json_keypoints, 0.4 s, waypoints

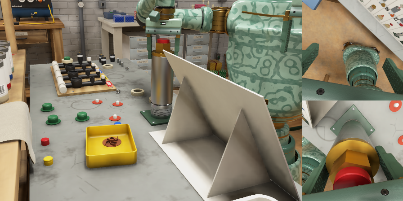R 508 -222 223, 0 0 -100, 53 -85 0, 76. L 527 220 305, 0 0 -100, 0 -100 0, 110. Base. Camera 1263 372 430, -71 -61 -36, -65 76 1
{"right": {"points": [507.6, -222.5, 343.4, 482.5, -181.7, 223.4, 532.9, -263.1, 223.4]}, "left": {"points": [527.3, 219.8, 424.8, 527.0, 154.8, 304.8, 526.9, 284.8, 304.8]}, "base": [0.0, 0.0, 0.000]}

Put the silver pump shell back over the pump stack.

{"right": {"points": [507.1, -222.4, 343.8, 479.6, -174.3, 223.8, 534.5, -270.4, 223.8]}, "left": {"points": [526.2, 219.9, 425.3, 526.2, 154.9, 305.3, 526.1, 284.9, 305.3]}}
